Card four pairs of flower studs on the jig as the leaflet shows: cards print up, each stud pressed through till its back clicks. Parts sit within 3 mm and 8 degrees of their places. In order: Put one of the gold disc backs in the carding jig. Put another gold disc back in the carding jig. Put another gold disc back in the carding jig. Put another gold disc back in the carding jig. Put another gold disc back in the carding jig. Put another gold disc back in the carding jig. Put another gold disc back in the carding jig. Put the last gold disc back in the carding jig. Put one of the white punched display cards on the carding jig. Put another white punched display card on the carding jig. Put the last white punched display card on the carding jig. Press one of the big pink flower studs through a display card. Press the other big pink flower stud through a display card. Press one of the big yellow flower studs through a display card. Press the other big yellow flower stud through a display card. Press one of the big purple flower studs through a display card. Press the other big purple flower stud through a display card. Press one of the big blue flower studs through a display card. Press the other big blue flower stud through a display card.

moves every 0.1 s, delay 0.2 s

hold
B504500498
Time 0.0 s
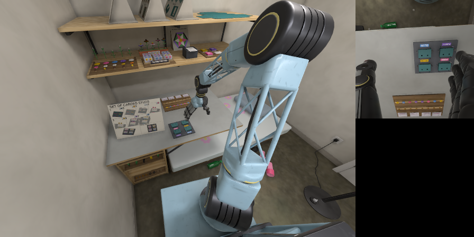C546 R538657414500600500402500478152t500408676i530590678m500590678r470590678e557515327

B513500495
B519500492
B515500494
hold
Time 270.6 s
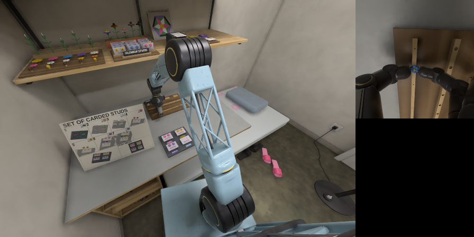C546 R460668432497600505455494589012t500481658i530624657m500516661r470624657e506532346

Rm500498500
Ri500494504r500498502
Ri500494505r500497502
Rr500497502
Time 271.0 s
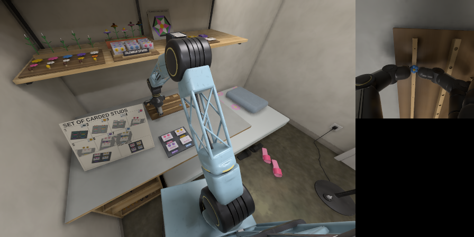C546 R460668432497600505455494589012t500480658i530619661m500515660r470617663e506532346

R500499500i500497502r500498501
R500496500i500499501r500498502
R500494500
R500492500
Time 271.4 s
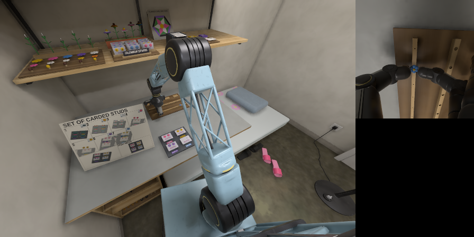C546 R460668432497600505455494589011t500480658i530614666m500515660r470615665e506532345

R500491500i500501499m500497499r500502498
R500490500
R501489499
R503489497i500499500r500504496
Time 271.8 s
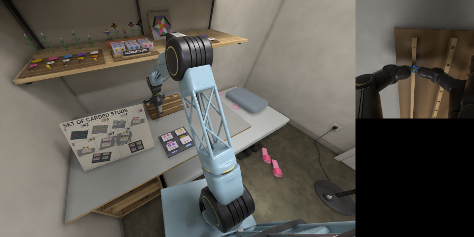C546 R460665432497600505455494589011t500481658i530614666m500516660r470614666e507531344

R509490489
R515492479
R522494470500501500500
R527495464
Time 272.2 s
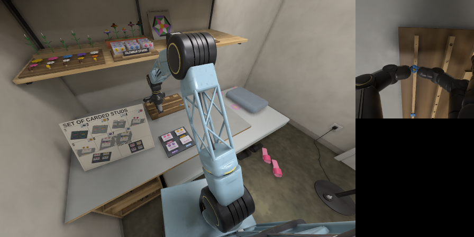C546 R462660429497600505455494589011t500481658i530613666m500515660r470612667e510526339

R531496460
R532496458
R532497457499501500500
R532498457
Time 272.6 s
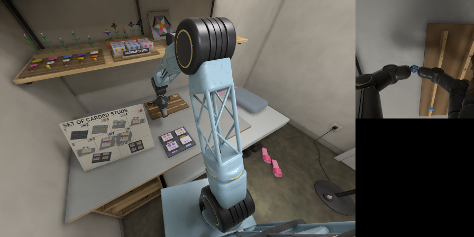C546 R472658415497600506455493589011t500481658i530613665m500515660r470612667e515518330

R532499457
R532500456
R532501457
R532502458500501499500
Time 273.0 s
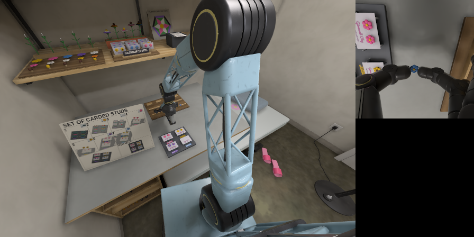C546 R485657397497600506456493590011t500481658i530613665m500515660r470612667e524510316

R531503458
R529503459
R526504466499501500500
R521505473
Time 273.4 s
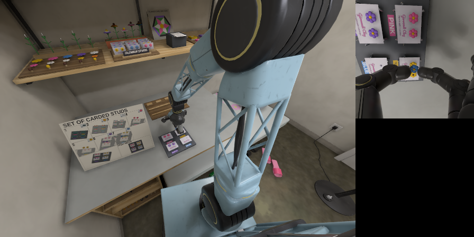C546 R499658378497600507457493590011t500481658i530613665m500515660r470612667e530504301

R514507481
R509508488
R504508495
R502507498
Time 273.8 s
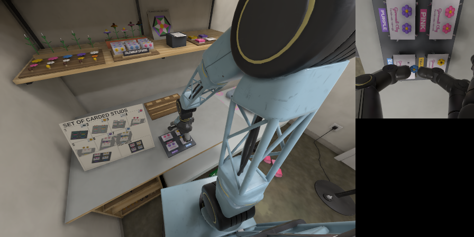C546 R508661365497600507457493590011t500481658i530613665m500515660r470612667e534502293

R500504500
hold
hold
hold
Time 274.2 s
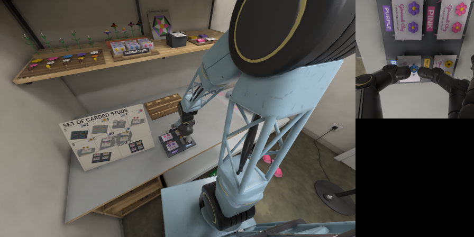C546 R509663364497600506457493590011t500481658i530613665m500515660r470612667e534502294

R500500500500499500500
R500501499500498500500
R500502499500498500500
hold
R500501500500499500500
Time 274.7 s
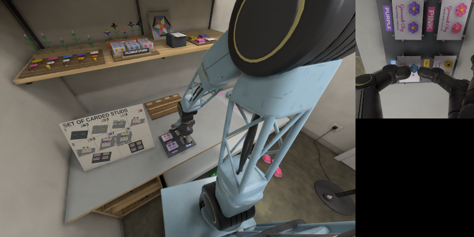C546 R509664364497600506456493589011t500481658i530613665m500515660r470612667e534502295

hold
hold
hold
hold
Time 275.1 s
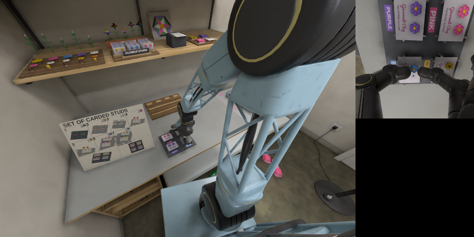C546 R509664364497600506455493589011t500481658i530613665m500515660r470612667e534502295

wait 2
R501501500
R501502500
R500503500
R500503500
R500503500
hold
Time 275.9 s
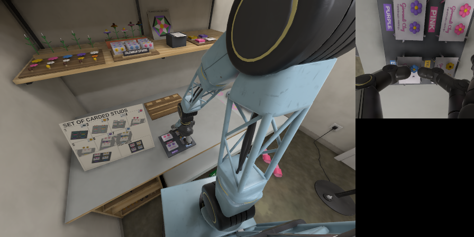C546 R509665364497600506455493589011t500481658i530613665m500515660r470612667e534502296

hold
hold
Ri500499501m500496498
R500502500i500497502r500505496
R500503499r500504497
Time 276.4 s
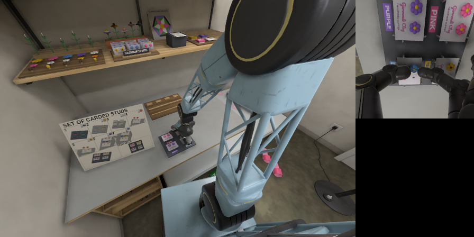C546 R509666364497600506455493589011t500481658i530613665m500515660r470612667e533503297

R500504500i500497502
R500503500
R500503500
R500503500
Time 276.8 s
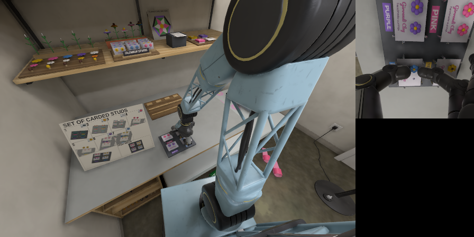C546 R509667364497600506455494589011t500480658i530611667m500515660r470613667e533503298

R500505500
R500506500
R501506500
R500506500
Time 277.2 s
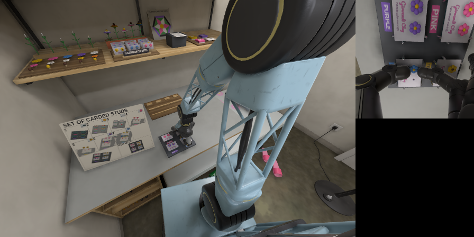C546 R509668364497600506455493589012t500480657i530610668m500515659r470613667e533503299

R500507499
hold
R500500500
hold
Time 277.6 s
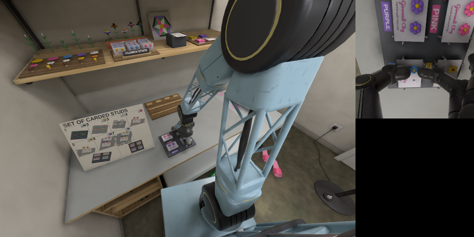C546 R509668364497600506455493589012t500480656i530610668m500516659r470613667e532503299

hold
hold
hold
hold
hold
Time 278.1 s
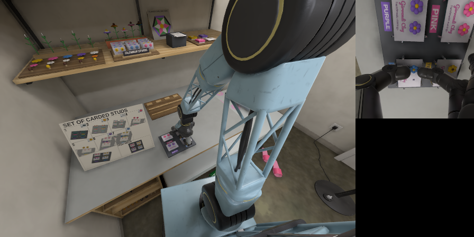C546 R509668364497600506455493589011t500480657i530610668m500515659r470613667e533503299

R500500499m500498500r500501499
Rt500501500m500499500r500501500
Rt500499500m500501500
R500500500r500501499
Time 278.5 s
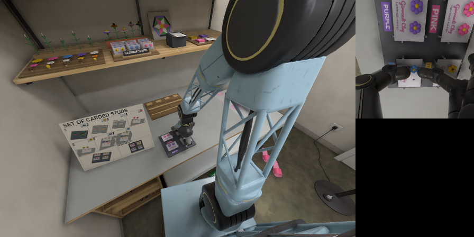C546 R509667364497600506455493589011t500480658i530610668m500515660r470613667e533503298

Rt500498500m500502500
Rt500498500
Rt500497500m500502500
Rm500502500
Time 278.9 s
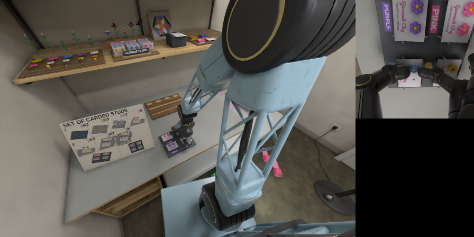C546 R509667364497600506455493589014t500479658i530610668m500516660r470613666e533503298

R500499500
R500494500
R500488501t500501500i500505497m500502500r500504498
R500484508t500501500i500510493r500508494
R499483517i500511492r500509493
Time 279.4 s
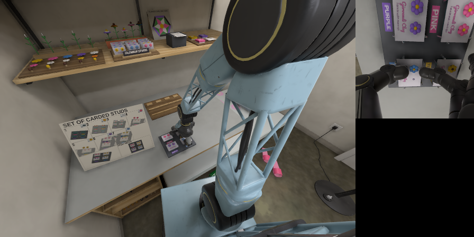C546 R509666364497600506455493589018t500477658i530610668m500518660r470613666e534502296

R499486532i500509493
R498490543i500506495r500505496
R498495551
R498497554i500502498r500503497
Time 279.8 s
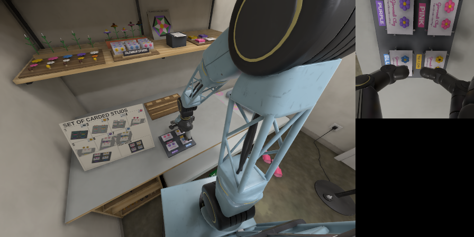C546 R509660372497600506455493589019t500477657i530620661m500520660r470621661e534502296

R498497555
R498498555i500501499
R498499554
R498500554
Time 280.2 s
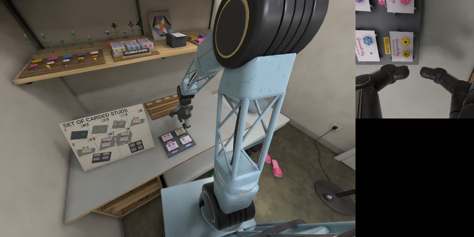C546 R508657397497600505455494589019t500478657i530624658m500520660r470624657e531509315

R498500554
R498501554
R498503554
R497504554
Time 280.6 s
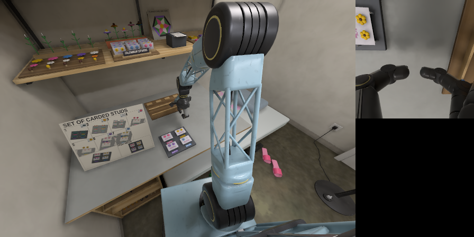C546 R507657417497600505455494589019t500478657i530624657m500520660r470625657e529514327

R497504553501500500500
R498504551
R498506543
R498508534
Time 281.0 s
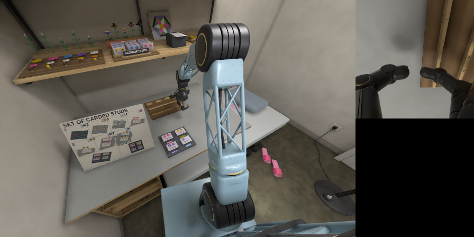C546 R506659440497600505455495589019t500478657i530624657m500520660r470625657e528525344

R499510521
R500512511
R500510504
R500508501
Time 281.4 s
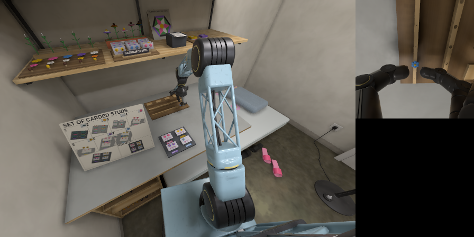C546 R506663456497600505455495589019t500478657i530624657m500520660r470625657e526535355

R500504499
hold
hold
R501502499
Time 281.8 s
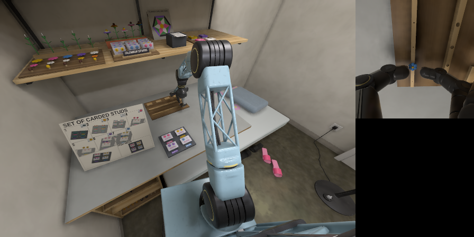C546 R506666457497600505455494589019t500478657i530624657m500520660r470625657e526536356

R501505499
R501506499
R500505499
hold
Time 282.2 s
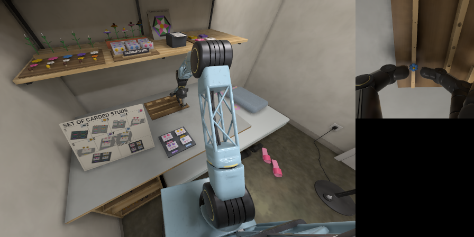C546 R506666456497600506455494589019t500478657i530624657m500520660r470625657e526536356

hold
Rt500502500m500498500
Rt500505500m500495500
hold
Rt500504500m500495500
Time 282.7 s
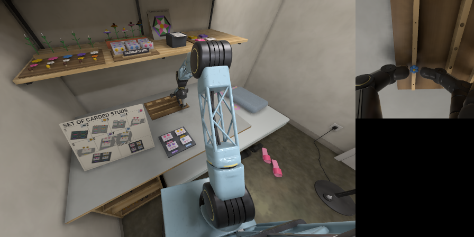C546 R506668456497600506455494589016t500479657i530624657m500519660r470625657e526536357

Rt500500501m500495500
Rt500500499i500498501m500498498r500498502
Ri500495505m500498498r500494505
Ri500494505r500493506
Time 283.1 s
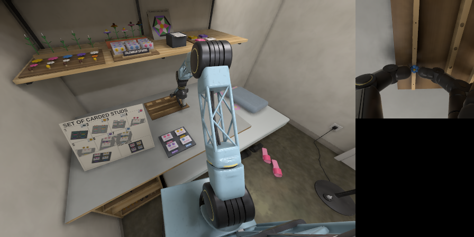C546 R506668456497600506455494589011t500481658i530624657m500516661r470625657e526536357

Ri500494505r500493505
Rt500501500i500497503r500494505
hold
hold
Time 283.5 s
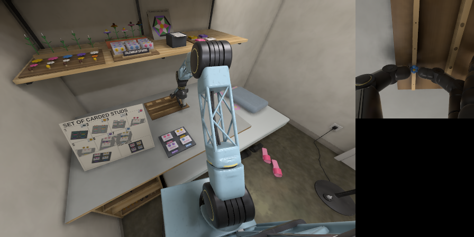C546 R506668456497600506455494589012t500480657i530614666m500515660r470617663e526536357

R500498500
R500496500
R500494500
R500492500
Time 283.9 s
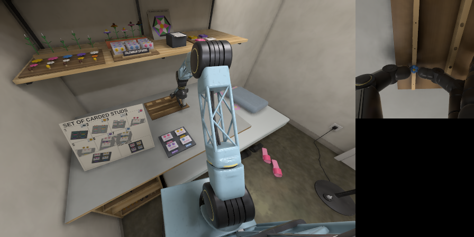C546 R506667456497600506455494589011t500480658i530616664m500515659r470614665e526536357

R500491500
R500490500
R500489500
R501489497
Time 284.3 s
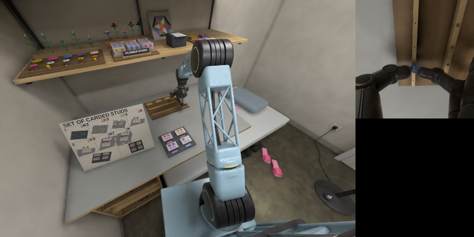C546 R506663456497600506455494589011t500480658i530616664m500515659r470614666e527535355

R502491487
R503493476
R504493465
R505495458
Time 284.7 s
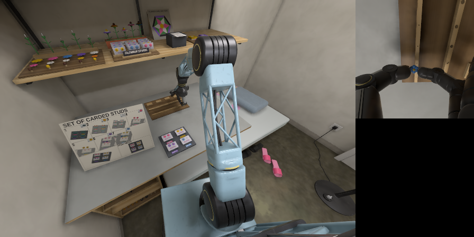C546 R507660452497600506455494589011t500480658i530616664m500515659r470614666e527532352

R505496453
R505496451499501500500
R506496450
R506497450
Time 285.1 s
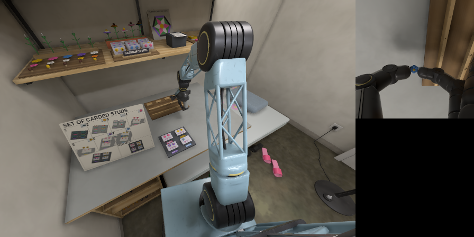C546 R508658434497600506455493589011t500480658i530616664m500515659r470614666e529522340

R505498450
R505499450500501500500t500502499m500499501r500501499
R506500450
R506501450m500499500
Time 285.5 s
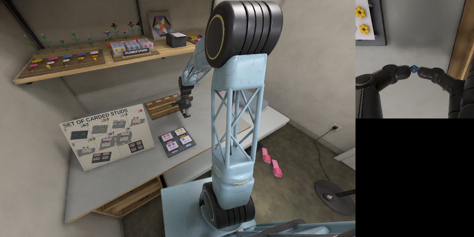C546 R511657410497600507456493590011t500480658i530616664m500515660r470614666e532511321

R506503450t500502499m500497499r500499501
R506503450r500498501
R505503451499501500500
R505503454r500499500
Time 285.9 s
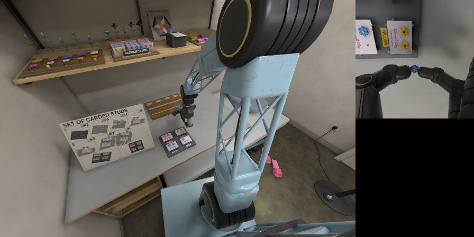C546 R513658391497600507456492590011t500481658i530616664m500516661r470615665e533506310

R504504460
R503504468
R502506478
R502508487
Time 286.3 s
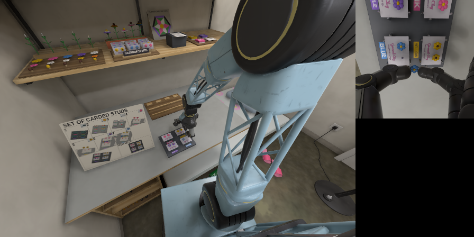C546 R515659372497600507457492590011t500481658i530616664m500516661r470613666e535502296

R501508494
R500507498
hold
hold
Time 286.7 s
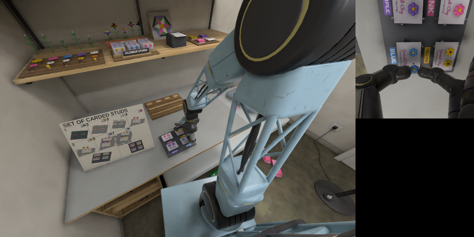C546 R515663367497600507457493590011t500481658i530616664m500516661r470613666e536502294

hold
hold
R500501500500499500500
R500502499500498500500
R501502499500498500500
